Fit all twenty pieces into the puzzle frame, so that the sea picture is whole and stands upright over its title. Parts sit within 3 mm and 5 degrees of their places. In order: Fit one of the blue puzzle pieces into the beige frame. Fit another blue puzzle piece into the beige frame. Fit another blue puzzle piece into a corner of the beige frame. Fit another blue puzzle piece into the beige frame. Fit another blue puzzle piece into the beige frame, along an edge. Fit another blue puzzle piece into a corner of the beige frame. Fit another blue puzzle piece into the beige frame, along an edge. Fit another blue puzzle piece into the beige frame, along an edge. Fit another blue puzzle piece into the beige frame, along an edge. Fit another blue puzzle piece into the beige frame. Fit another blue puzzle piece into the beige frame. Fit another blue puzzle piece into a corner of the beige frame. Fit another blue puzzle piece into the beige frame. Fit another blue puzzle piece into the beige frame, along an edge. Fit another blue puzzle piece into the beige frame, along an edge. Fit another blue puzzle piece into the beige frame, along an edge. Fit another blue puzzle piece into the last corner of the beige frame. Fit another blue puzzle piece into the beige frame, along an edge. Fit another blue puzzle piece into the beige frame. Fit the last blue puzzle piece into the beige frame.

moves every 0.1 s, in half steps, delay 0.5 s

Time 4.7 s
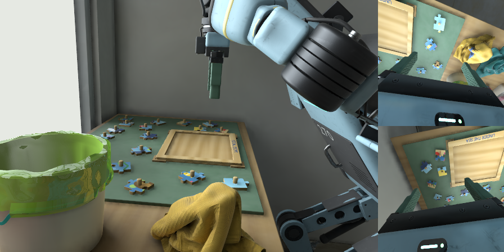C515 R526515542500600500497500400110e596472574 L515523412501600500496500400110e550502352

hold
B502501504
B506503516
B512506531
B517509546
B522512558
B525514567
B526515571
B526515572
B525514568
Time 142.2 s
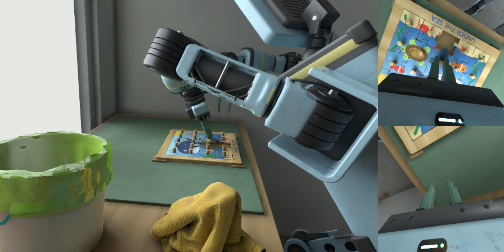C515 R542564552500600500404500529032e617511565 L523573490540591505513500401010e490502413

L500506500
L500502500
hold
hold
L500502500498500501522
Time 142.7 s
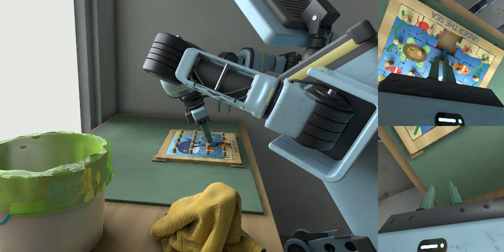C515 R542564552500600500404500529032e617511565 L523577490541591505514499401010e490505414

hold
hold
hold
hold
hold
R505500509 L500490500
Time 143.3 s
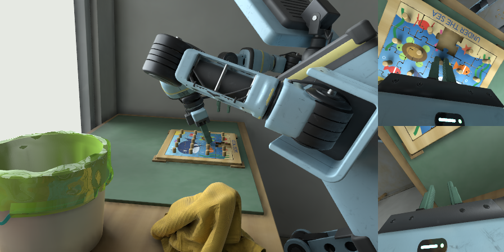C515 R542564552500600500404500529032e617511565 L523578490541591505515499401010e490505414

R516500522 L500472500
R532500541 L495462498501506502500
R547500564 L483468494501514502500
R548500566 L461480487501530502500e499500498
R536500553 L432492478501552502500e499512509
R521500528 L405498469500572504500e498524511
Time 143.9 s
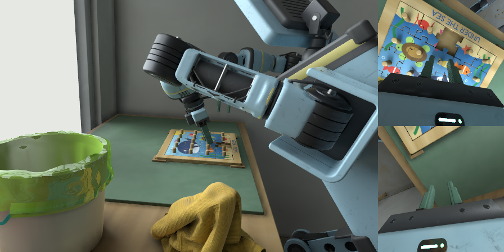C515 R542564552500600500404500529032e618511565 L523578490541591505515498401032e490505414

R509500512 L388502462500586506500e501524519
L381502461503592508500e502516518
L377500460505594507500e501514515
L377500460504594505500e500512506
L377504460504594505500e499508503
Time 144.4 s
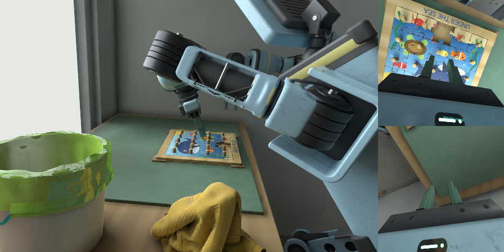C515 R552564566500600500404500529032e629514568 L514571487539592496492500400032e490504413

L375500463507594506500
L375502463507594506500
L375500463506594504500
R500500500 L376502465507594502500e488502474
L381500467506590500500
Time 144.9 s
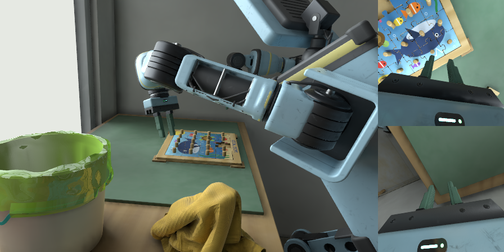C515 R554564568500600500404500529032e630514568 L483571476522594473421501439032e490509417

L391498470504582500500
L414502474504566500500
L443502485504544500500
L470502494503522501500
L489500498
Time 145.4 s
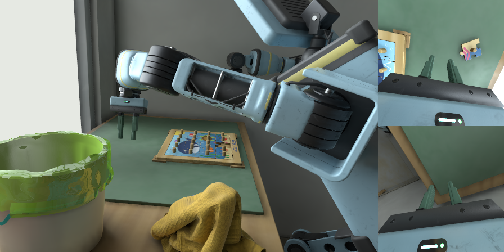C515 R554564568500600500404500529032e630514568 L451571466495596473402501520032e488511412

hold
hold
hold
L497512499
L497524497
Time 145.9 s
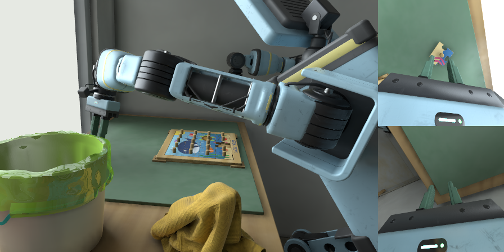C515 R554564568500600500404500529032e630514568 L431571460485597482425501566032e486513408

L493534494
L493534494
L496528495
L497516497500500500467
L499508498
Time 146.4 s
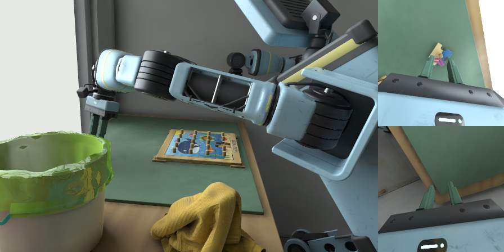C515 R554564568500600500404500529032e630514568 L431572460484597482425500566032e485514408

hold
L500500500
L498496501e503490503
L500474500
L503450501
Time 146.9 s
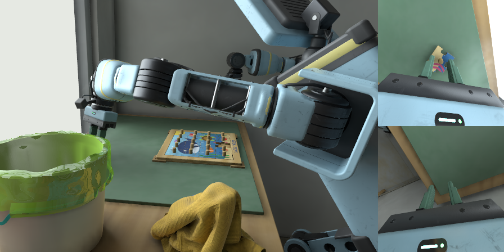C515 R554564568500600500404500529032e630514568 L430579458484597482425500566028e485518407

L511446502501498502500
L528460507500492500500
L557478515500484500500
L585494522500476500500
L608500528499470498500e505476492
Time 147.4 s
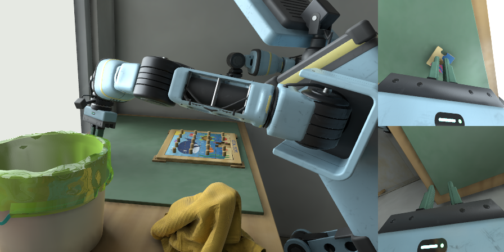C515 R554564568500600500404500529032e630514568 L430578458484597482425500566010e485516407

L621500532499468498500e508476504
L625500533499466498500e509478514
L627502532499466498500
L625500533499466498500
L625500533499466498500
